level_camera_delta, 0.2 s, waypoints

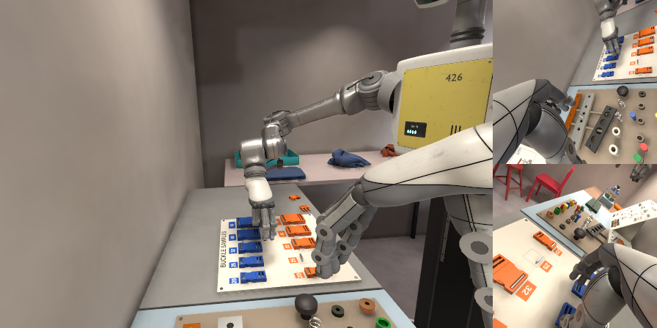R 41 350 660, 0 100 0, 12 0 -99, 56, tips 13 15 134, 26 87 135, 7 86 135, -11 43 71. L 134 159 194, 0 100 0, 74 0 -67, 104, tips 9 10 133, 25 -112 135, 6 -113 135, -11 -113 131. Base. Camera 1224, -1 23 97, 100 4 0

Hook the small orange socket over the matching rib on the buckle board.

R524498565500492499499t500500500i500500500m500500500r500501500 L500500501500500500500 B500500500
